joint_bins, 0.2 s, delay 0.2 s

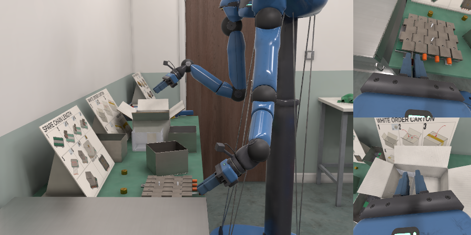R joints 22 -12 137 24 -75 156, 485 -287 266, 82 9 -57, 11 -99 0, 19. L joints 62 28 45 57 -69 83, 492 608 42, 79 -20 -59, -25 -97 -1, 11. Torso joints 791. Base. Camera 819 1713 512, -21 -96 -19, -98 22 -1

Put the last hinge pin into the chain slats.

128 128 128 128 128 128 52 126 130 124 129 131 127 0 128 128 128 128
